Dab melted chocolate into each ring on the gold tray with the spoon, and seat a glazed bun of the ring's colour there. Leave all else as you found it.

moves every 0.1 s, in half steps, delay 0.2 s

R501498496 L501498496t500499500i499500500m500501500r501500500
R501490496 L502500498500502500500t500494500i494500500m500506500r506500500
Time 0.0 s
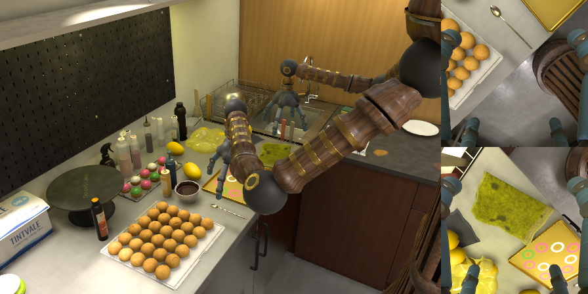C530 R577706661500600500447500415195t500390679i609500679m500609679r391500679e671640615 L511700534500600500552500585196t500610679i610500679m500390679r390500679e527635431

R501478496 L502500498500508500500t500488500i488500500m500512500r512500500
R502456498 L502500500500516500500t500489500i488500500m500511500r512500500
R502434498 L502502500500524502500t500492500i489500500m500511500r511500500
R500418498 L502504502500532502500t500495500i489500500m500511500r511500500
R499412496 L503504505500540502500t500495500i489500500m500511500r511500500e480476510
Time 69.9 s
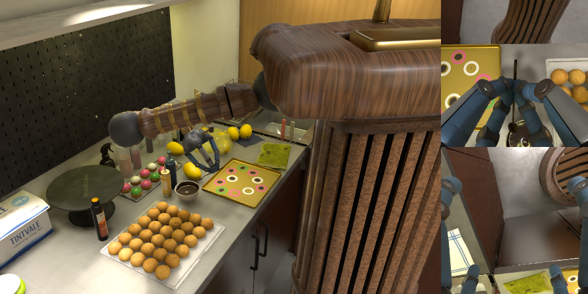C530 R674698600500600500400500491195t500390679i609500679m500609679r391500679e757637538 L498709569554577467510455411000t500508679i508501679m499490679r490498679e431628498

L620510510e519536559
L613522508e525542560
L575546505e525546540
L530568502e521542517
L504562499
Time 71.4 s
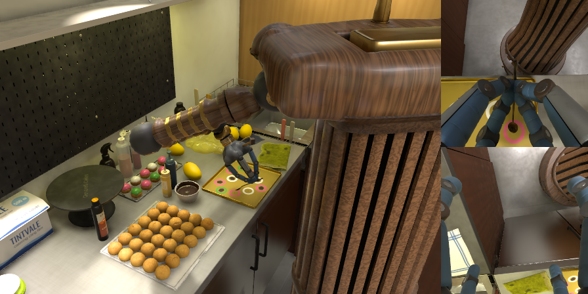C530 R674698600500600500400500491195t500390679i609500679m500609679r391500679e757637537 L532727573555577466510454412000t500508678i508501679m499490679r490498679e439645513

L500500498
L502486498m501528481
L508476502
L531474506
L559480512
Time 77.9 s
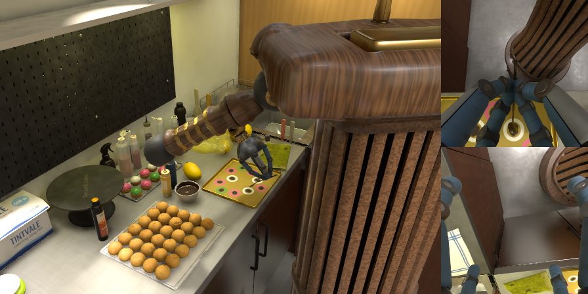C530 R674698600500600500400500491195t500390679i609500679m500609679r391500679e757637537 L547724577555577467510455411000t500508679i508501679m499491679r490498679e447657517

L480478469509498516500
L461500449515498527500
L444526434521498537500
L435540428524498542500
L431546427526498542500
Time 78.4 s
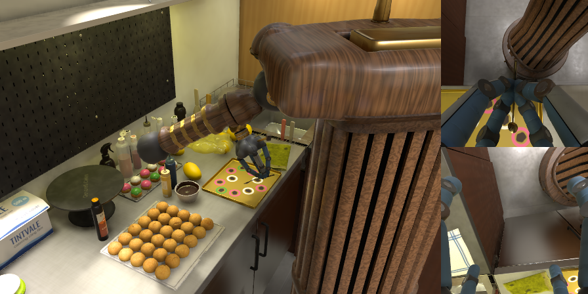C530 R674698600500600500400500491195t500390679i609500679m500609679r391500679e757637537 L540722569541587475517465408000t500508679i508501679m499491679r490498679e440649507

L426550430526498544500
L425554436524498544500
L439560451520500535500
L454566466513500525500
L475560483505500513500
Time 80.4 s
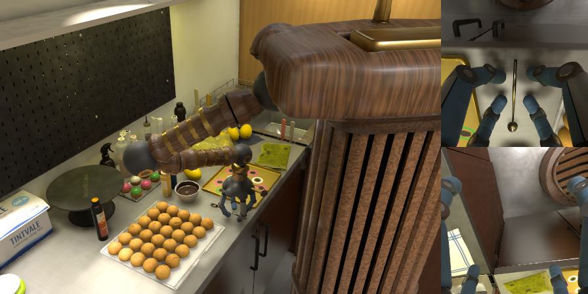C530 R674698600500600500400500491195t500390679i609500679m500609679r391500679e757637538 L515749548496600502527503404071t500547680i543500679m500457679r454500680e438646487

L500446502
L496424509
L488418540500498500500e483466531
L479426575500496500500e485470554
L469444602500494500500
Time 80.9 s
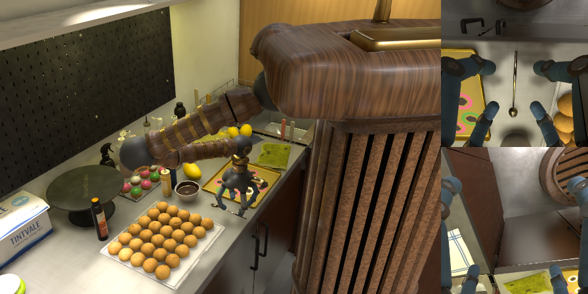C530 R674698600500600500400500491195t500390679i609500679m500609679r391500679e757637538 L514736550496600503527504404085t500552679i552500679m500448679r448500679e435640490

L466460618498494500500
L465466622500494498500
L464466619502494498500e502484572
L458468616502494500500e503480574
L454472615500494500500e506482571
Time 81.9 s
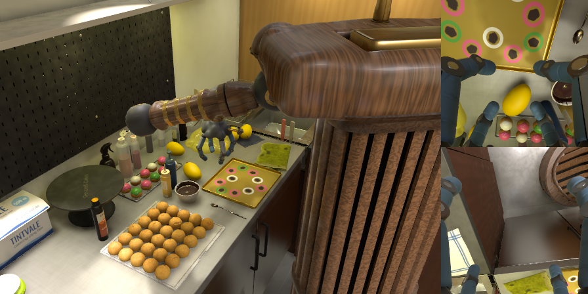C530 R674698600500600500400500491195t500390679i609500679m500609679r391500679e757637537 L490716612498600500538501407085t500552679i552500679m500448679r447500679e436630526

L394516570502494500500e509496528
L390524561502494500500e509500524
L385528552502494500500e512504529
L384532548502494500500e516506532
L383532544504494503500e519506538
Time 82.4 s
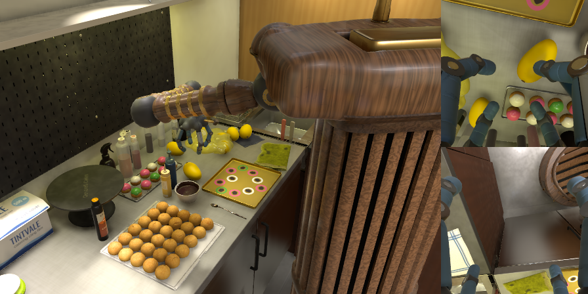C530 R674698600500600500400500491195t500390679i609500679m500609679r391500679e757637537 L461721633500600499543499410085t500552679i552500679m500448679r447500679e439629535

L388534541502494502500e525508546
L394534538502494502500e532510555
L414544532e538516557
L437556520501498504500
L464552509
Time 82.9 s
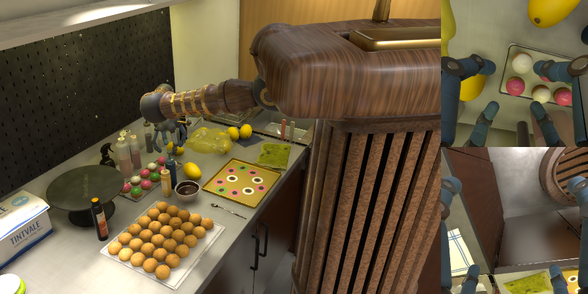C530 R674698600500600500400500491195t500390679i609500679m500609679r391500679e757637537 L431730646501600499548499412085t500552679i552500679m500448679r447500679e446631548

L486538499
L496518497
L499504496
hold
L501500496
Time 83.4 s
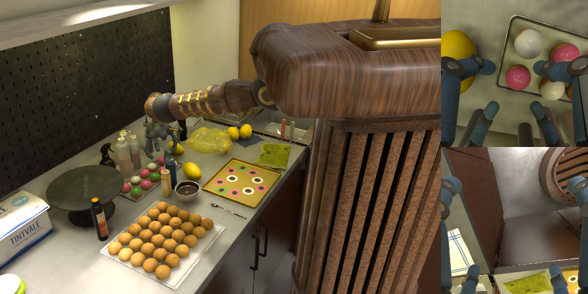C530 R674698600500600500400500491195t500390679i609500679m500609679r391500679e757637537 L424740648500600500549500413085t500552679i552500679m500448679r447500679e451635553

hold
hold
hold
hold
hold
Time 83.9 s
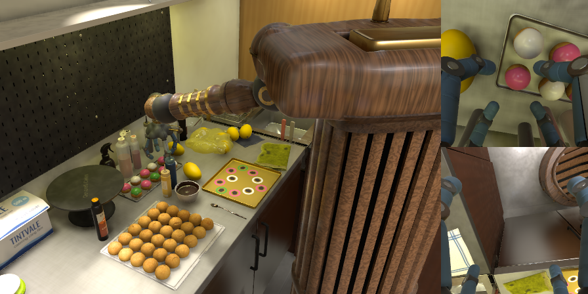C530 R674698600500600500400500491195t500390679i609500679m500609679r391500679e757637537 L424740648500600500549500413085t500552679i552500679m500448679r447500679e451635553

L503504495t500496501i495500500m500505500r505500500
L504510493t500491501i490500500m500510500r511500500
L504522491t500488500i488500500m500512500r513500500
L502530492t500487500i487500500m500512500r513500500
L501526494t500487500i487500500m500512500r513500500
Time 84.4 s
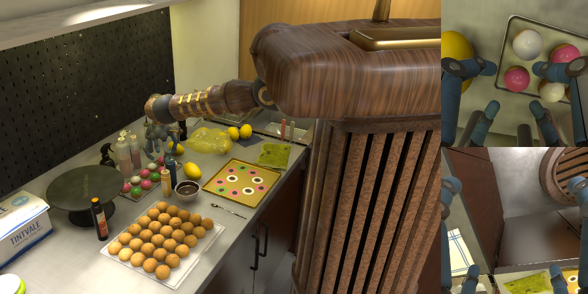C530 R674698600500600500400500491195t500390679i609500679m500609679r391500679e757637537 L424742647499600500549500413072t500546679i546500679m500454679r454500679e452637552

L503516496t500487500i487500500m500513500r513500500
Lt500494499r509500499
Lt500496498i494500497m500506497r506500497
Lt500496497i495500496m500506496r507500496
L500500498t500496498i496500497m500505497r506500497
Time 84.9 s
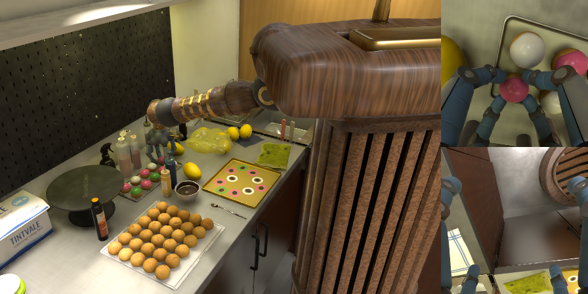C530 R674698600500600500400500491195t500390679i609500679m500609679r391500679e757637537 L424747647499600500549500413043t500531680i530500680m500468680r469500680e453639553

Lt500497499i497499499m500504499r505500498
L500494498i496499498m499505498r505500498
L500484498i495500498r506500498
L503470496e490482498
L505444495t500497498e478470489
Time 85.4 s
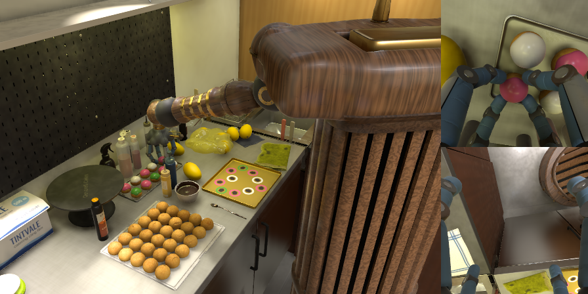C530 R674698600500600500400500491195t500390679i609500679m500609679r391500679e757637537 L424747647499600500549500413042t500530679i530500678m500468679r469500679e453639553

L510420492e467462479
L534414482500502498500
L558416473500504498500
L581424463500506498500
L597434456498506498500e472476458
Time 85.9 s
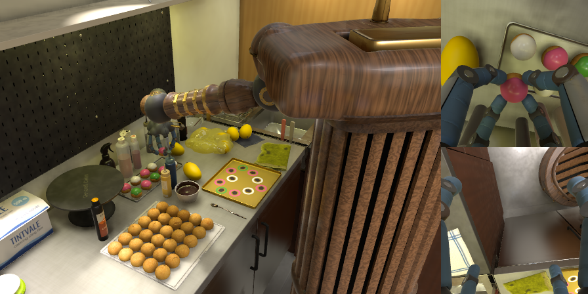C530 R674698600500600500400500491195t500390679i609500679m500609679r391500679e757637537 L430730644499600500548501412042t500530678i530500678m500469678r470500679e442630542

L608454450498506500500e478482465
L617470448498506500500e487494473
L621486445498506498500e494508478
L621498445498508498500e499512485
L621508445498508498500e505520495
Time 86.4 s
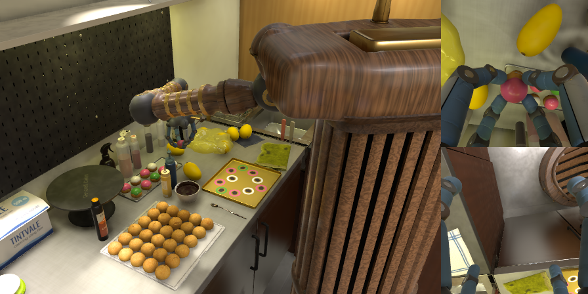C530 R674698600500600500400500491195t500390679i609500679m500609679r391500679e757637537 L458716632498600501543502410041t500530678i530500678m500469678r470500679e436626530

L619512446498508498500e510524502
L619516446498508498500e513528509
L619520446498508498500e516530513
L619524446498508498500e521534518
L617524446498508498500e526538524
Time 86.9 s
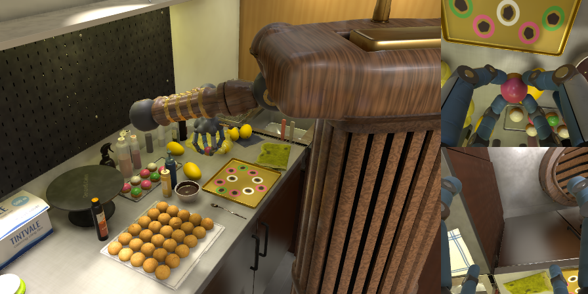C530 R674698600500600500400500491195t500390679i609500679m500609679r391500679e757637537 L491720617499600501536501407041t500530678i530500678m500469678r470500679e438633530

L617524446498508498500e529540528
L615524448500508500500e534540535
L615526448500508500500e539542539
L615526446498506498500e545546540
L599542453498506498500e547548532
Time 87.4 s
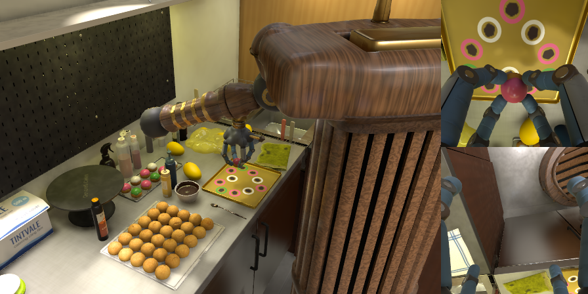C530 R674698600500600500400500491195t500390679i609500679m500609679r391500679e757637537 L524727603499600501529501404041t500530678i530500678m500469678r470500679e447644538

L575566464e545550521
L543572478
L514564491500502498500
L499546496
L496528497
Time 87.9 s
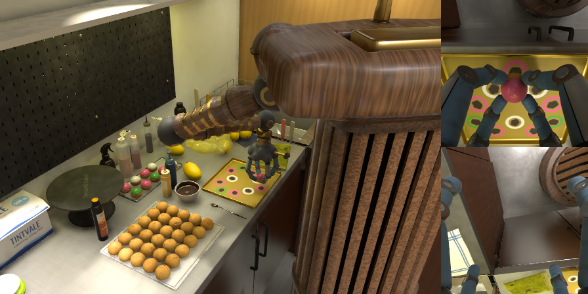C530 R675698600500600500400500491195t500390679i609500679m500609679r391500679e757637537 L545742594500600500525500403041t500530678i530500678m500469678r470500679e457656542

L496512497
hold
Lt500498500i497500499m499505498r506499497
hold
L498500500
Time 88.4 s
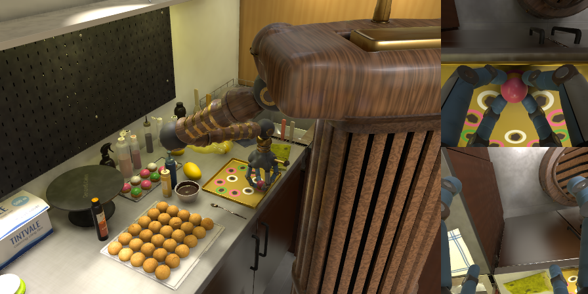C530 R674698600500600500400500491195t500390679i609500679m500609679r391500679e757637537 L545748594500600500525500403041t500530678i530500678m500469678r470500679e457657541

hold
Lt500498499i498500499m499503499r503500499
L500498498t500499500i499500500m500501500r501500500
L500496498t500501500i501500500m500499500r499500500
Lt500502500i502500500m500498500r499500500
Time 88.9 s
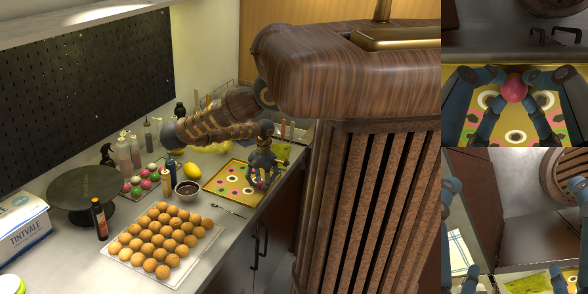C530 R674698600500600500400500491195t500390679i609500679m500609679r391500679e757637537 L545748594500600500525500403041t500530679i530500678m500469678r470500679e457657541

L498498498t500503500i502500500m500498500r498500500
L498498498t500503500i503500500m500497500r497500500
L498494498t500507500i507500500m500493500r493500500
L498482498t500512500i512500500m500488500r488500500
L496466497t500515500i516500500m500484500r484500500
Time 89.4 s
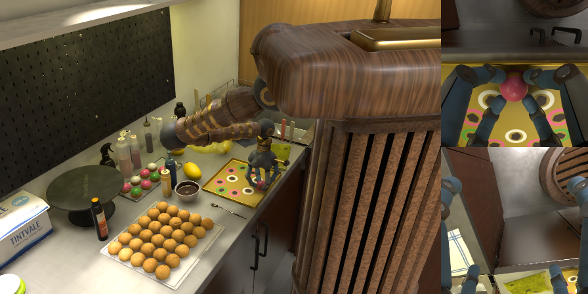C530 R674698600500600500400500491195t500390679i609500679m500609679r391500679e757637537 L545747594500600500525500403048t500533679i533500679m500466679r467500679e457657541

L492442500t500513500i514500500m500486500r485500500e487474512
L478424506m500492500e478462510
L447424522e464450495
L413434536502500500500e453442478
L393446544e449442467
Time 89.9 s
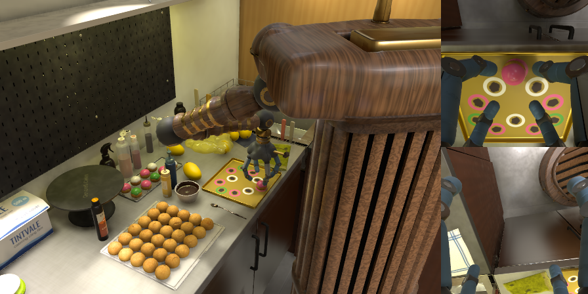C530 R675698600500600500400500491195t500390679i609500679m500609679r391500679e757637537 L541733595500600500525500403084t500552679i551500679m500448679r449500679e451648541

L387454545500500498500e455448462
L385460546500500498500e460450463
L384466548502500498500e468454469
L384474548e473460472
L384484548502500500500e480468478
